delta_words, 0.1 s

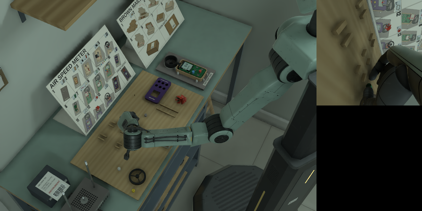R -112 1494 974, 45 74 49, -74 0 68, 8, tips 22 37 128, 23 76 131, 8 52 89, -13 48 80. Base. Camera 2288, -1 81 59, 100 1 0

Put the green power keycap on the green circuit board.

R down 1 tipaway 0 close 6t500505500i501495500m500500500r500500500 B500500500
